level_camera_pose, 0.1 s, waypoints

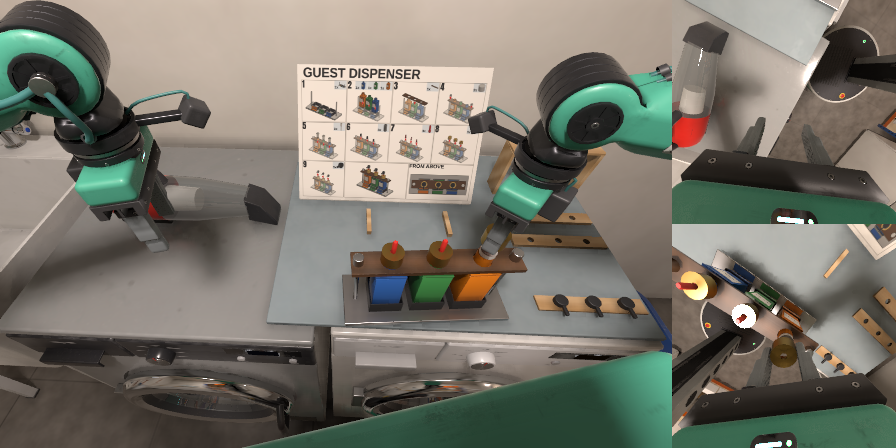R 239 364 287, -1 100 -1, 69 1 72, 35. L -233 318 271, 0 100 0, 22 0 -97, 54. Base. Camera 569, 0 76 65, 100 0 0
R560591322499600499569501572035 L442579318500600500522500403054 B500500500

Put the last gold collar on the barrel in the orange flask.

R560592322499600499570501572024 L442580318499600500521500402054
